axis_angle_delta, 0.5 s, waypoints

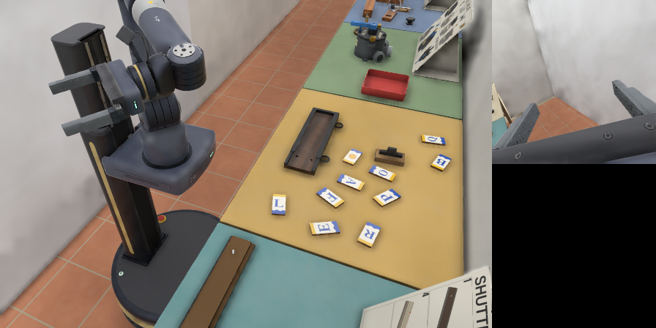R 168 -387 459, -64 -77 -7, -77 63 12, 110. Base. Camera 651 -760 795, -28 69 -67, 93 37 -1

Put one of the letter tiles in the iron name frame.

position: 0.0 0.0 0.0
base: 1.6 -3.1 0.0
